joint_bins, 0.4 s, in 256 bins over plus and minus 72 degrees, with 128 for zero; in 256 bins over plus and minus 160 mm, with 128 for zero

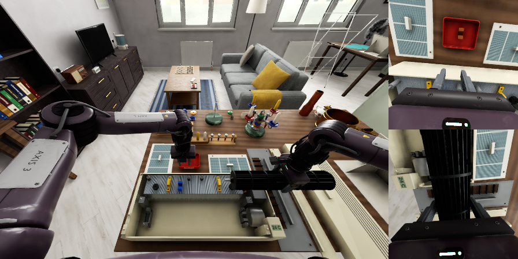R joints 110 80 -123 116 -76 -3 35, 378 -370 206, 0 0 -100, 100 0 0, 79. L joints 91 16 -111 86 -69 2 -20, 489 48 160, 1 0 -100, 0 -100 0, 36. Torso joints 784. Base. Head 0 45. Camera 138 -3 758, 70 0 -71, 0 -100 0

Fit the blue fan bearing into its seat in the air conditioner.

132 128 125 128 128 129 128 169 141 140 126 166 128 127 152 84 125 128 128 128 128 128
